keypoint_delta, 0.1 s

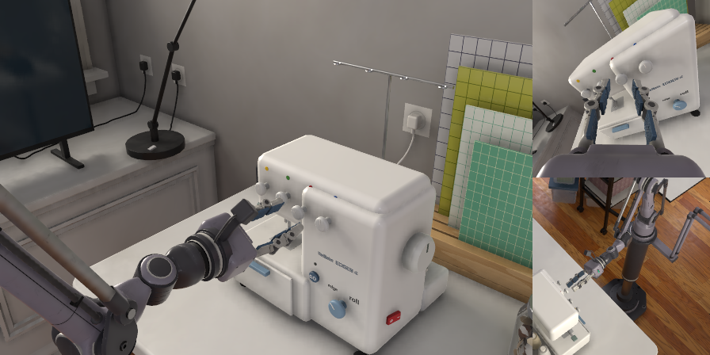R 11 433 696, 67 11 73, 58 53 -61, 38. Camera 1487, -1 46 89, 100 3 0

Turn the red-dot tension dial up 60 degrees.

R504501505500500500500500500
